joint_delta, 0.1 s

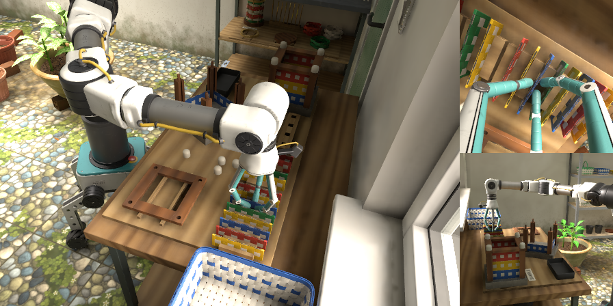R joints -15 90 30 59 -89 93 -90, 439 -730 828, 3 5 -100, -51 -86 -6, 13, tips 0 -13 199, 12 7 199, -11 6 199. Torso joints 214. Base. Camera 247 -1252 1481, 17 73 -67, 98 -19 5

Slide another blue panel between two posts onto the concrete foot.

R500497499502499497500499t500499500i499500500m500501500 B500500500
